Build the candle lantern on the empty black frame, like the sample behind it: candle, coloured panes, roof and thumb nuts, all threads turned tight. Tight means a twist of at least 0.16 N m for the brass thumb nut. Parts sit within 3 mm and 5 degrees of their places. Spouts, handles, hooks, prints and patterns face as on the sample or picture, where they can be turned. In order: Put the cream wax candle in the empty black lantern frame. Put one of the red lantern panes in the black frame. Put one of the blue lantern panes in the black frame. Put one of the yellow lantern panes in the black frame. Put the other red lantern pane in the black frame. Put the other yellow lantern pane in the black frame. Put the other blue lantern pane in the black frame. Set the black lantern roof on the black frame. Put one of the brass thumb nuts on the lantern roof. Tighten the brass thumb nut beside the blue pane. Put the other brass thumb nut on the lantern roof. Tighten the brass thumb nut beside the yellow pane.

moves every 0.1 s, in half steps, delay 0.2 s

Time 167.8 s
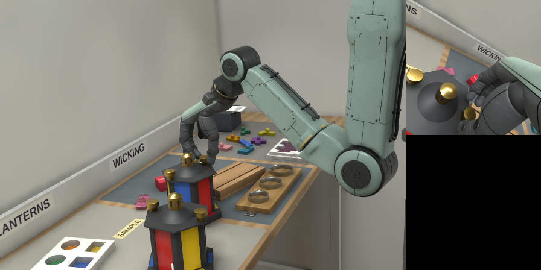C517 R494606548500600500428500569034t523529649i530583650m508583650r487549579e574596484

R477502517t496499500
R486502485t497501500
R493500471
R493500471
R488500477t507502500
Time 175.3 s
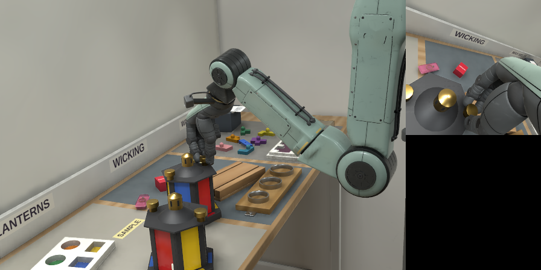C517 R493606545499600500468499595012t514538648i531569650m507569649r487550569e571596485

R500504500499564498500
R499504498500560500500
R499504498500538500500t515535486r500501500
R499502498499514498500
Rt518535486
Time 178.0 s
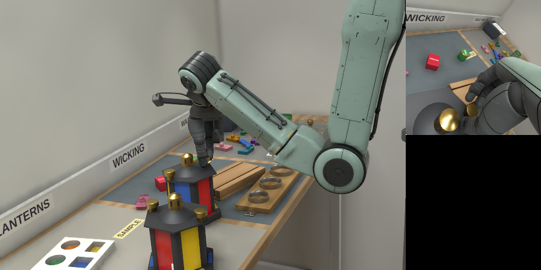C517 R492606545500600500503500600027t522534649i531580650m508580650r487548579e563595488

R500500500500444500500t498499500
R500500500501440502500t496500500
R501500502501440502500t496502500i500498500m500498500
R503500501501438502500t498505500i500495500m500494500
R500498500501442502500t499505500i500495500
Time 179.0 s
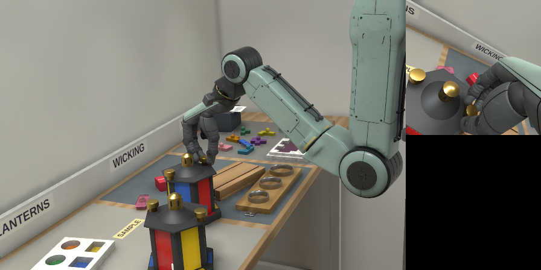C517 R492606545499600501431499572019t520533649i531571650m508572651r487548579e574596483

R502502499499502498500t500510498i499497499m500494498
R502504499499512498500t501522494i498492496m500488496r500500497
R500506500500526500500t503530490i497487494m499484494r500500496
R500506500500540500500t504533488i497485494m499482492
R503504501500550500500t505536485i497485493m498480490r500500497
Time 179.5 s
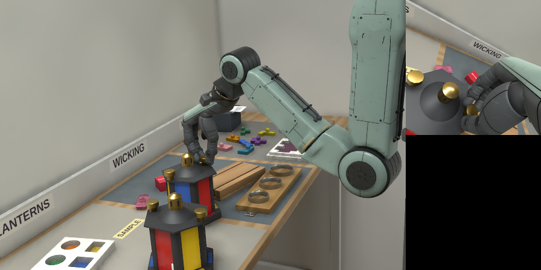C517 R492606545500600500438500579014t519536649i531568650m508571650r487548577e574596484

R501504502499554498500t507537484i496484493r500500497
R501504502499556498500t509537485m498479490r500500497
R503504501500558500500m500478489r500501497
R504504502500556500500t514536485r500501497
R504504502499556498500
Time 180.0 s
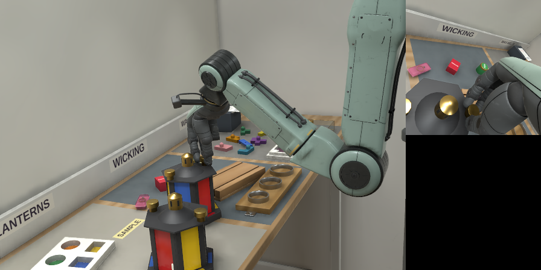C517 R492606545499600500484499599011t511538647i531566649m506572651r487549572e568596486

R503504501499554498500t517536485r500501497
R504502500499534498500
R504502500499514498500t520536486m499475488r500501498
hold
Rt521536485r500502499
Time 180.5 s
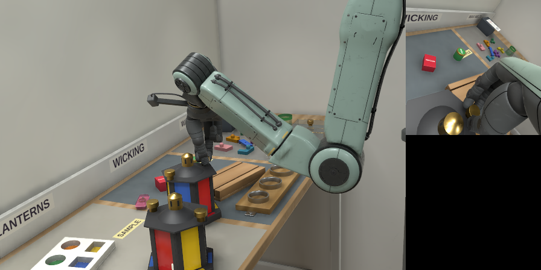C517 R492606545500600501518499598011t510539647i531565648m506573651r487550568e559594489

R506502501t516527491i497490496m505483492r500501500
Rt504509498i499496499m504495498
Rt498499500i500499500m501502501r500499501
Ri499499500m500501500r500499500
Rt498500500i499499499m499502500
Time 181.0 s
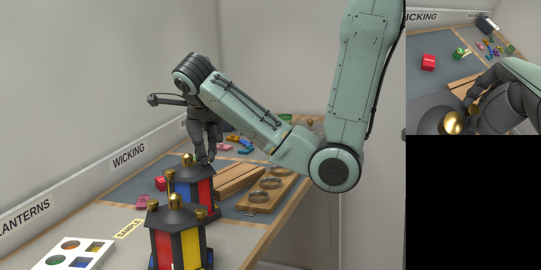C517 R492606545500600500519500598013t512537648i532568650m502571651r487551568e559594489

Rt499500500
Rt500498499i499501499m499503500
Rt503495499i500508499m501507499r500499504
Rt507494500i500512500m503507500r500499506
Rt507497501i499512500m504505500r500498508
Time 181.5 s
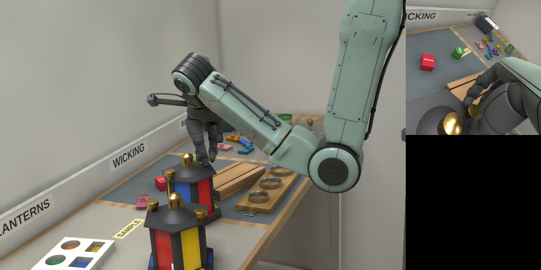C517 R492606545500600500519500598019t511534647i531571649m502575650r487550569e559594489

Rt505500501i499505501m503502500r500499507
Rt504501501i500500501m503500500r500499505
Rt504501501r500500503
Rt505501501m502500500
Rr500500501
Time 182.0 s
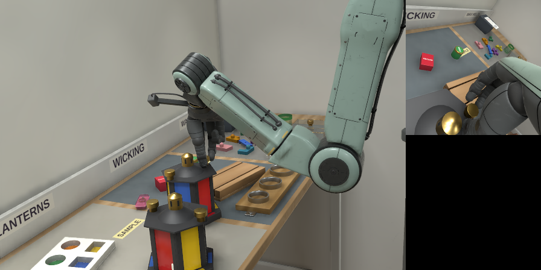C517 R493606545500600500519500598028t517532649i531580650m508580650r487548579e559594489

Rt506501501
R497494499503500501500
R497484499507500500500t506500500
R499468498515500498500
R501450497523500495500t499499500
R504434491529500493500t497499500
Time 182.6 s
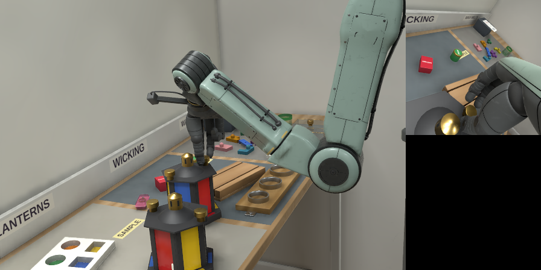C517 R492602545500600506519494598027t523533649i531580650m508580650r487548580e559594488

R509428485532500494500t497498500i500501500m500501500
R518430477533500493500t498495500i500504500m500505500
R523436473531500492500t499492500i500508500m500508500
R521454477525500494500t499490500i500510500m500510500
R515472486516502495500t500489500i500511500m500510500
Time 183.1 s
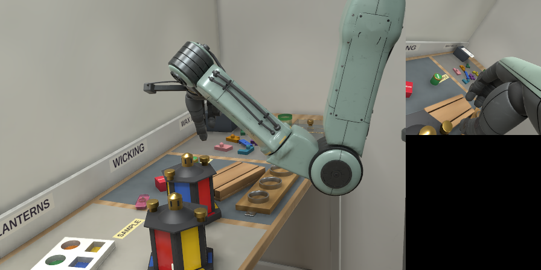C517 R496583542506594535518465592037t520528649i531584650m508585650r487548580e558594485

R506486494m500508500
R500496500502500499500
hold
hold
hold
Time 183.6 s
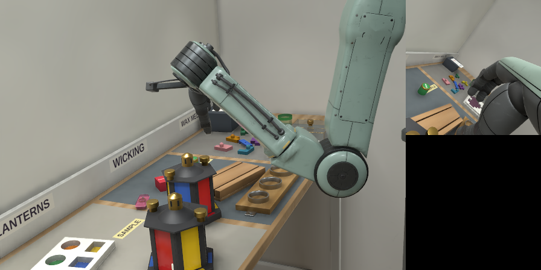C517 R498579540508591542517457589059t520517649i531595650m508596650r487548580e559594484

hold
R500502500
hold
hold
hold
hold
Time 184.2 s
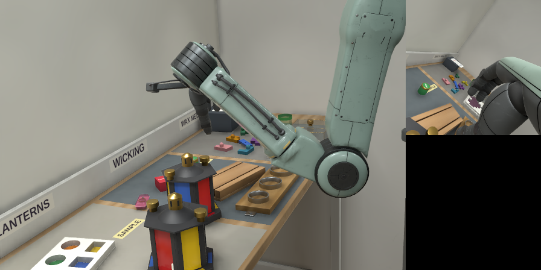C517 R498579540508591542517458589059t520517649i531595650m508596650r487548580e559594484

hold
hold
hold
hold
hold
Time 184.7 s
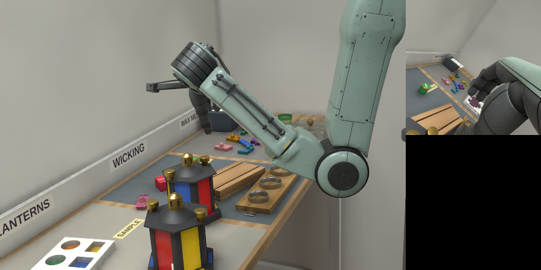C517 R498579540508591542517458589059t520517649i531595650m508596650r487548580e559594484

hold
hold
hold
hold
hold
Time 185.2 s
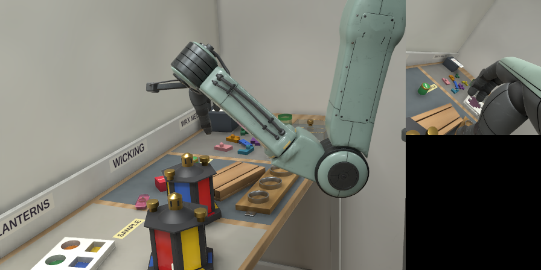C517 R498579540508591542517458589059t520517649i531595650m508596650r487548580e559594484

done
